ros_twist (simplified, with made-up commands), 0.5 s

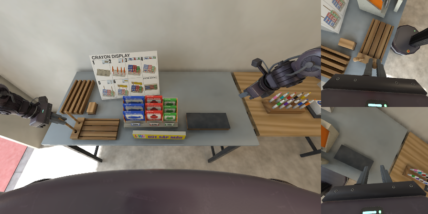R 511 -397 291, 38 0 -92, 52 -83 22, 34. L 426 500 169, 11 -39 -91, -96 -27 0, 11. Base. Head 0 57. Camera 125 1 773, 54 0 -84, 0 -100 0

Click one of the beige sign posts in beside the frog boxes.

right_twist: {linear: {x: 0.001, y: -0.001, z: -0.001}, angular: {x: 0.00, y: 0.00, z: 0.00}}
right_gripper: {position: 0.034}
left_twist: {linear: {x: 0.174, y: -0.177, z: 0.078}, angular: {x: 0.00, y: 0.00, z: 0.00}}
left_gripper: {position: 0.000}
cmd_vel: {linear: {x: 0.000, y: 0.000}, angular: {z: 0.000}}
head: {pan: 0.00, tilt: 0.00}
